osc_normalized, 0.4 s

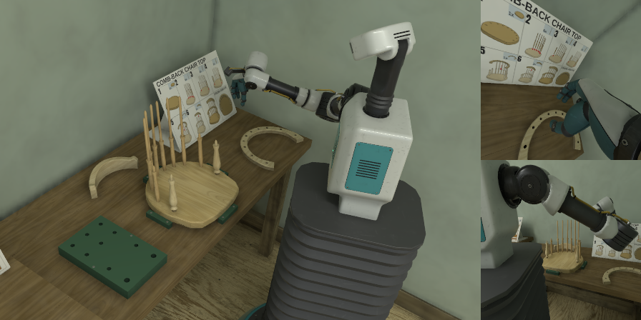R 428 -557 233, -9 2 -100, 54 -84 -6, 48, tips 15 15 124, 24 78 125, 6 78 125, -10 40 66, -22 39 59. Base. Camera 209 1184 1244, 8 -80 -60, -97 -19 12

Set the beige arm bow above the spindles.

[0.002, 0.006, 0.003, 0.000, 0.000, 0.000, 0.00, 0.000, 0.000, 0.000, 0.000, 0.000, 0.000, 0.000, 0.000, 0.000, 0.000, 0.000, 0.000, 0.000, 0.000, 0.000, -0.007, -0.045, -0.009]
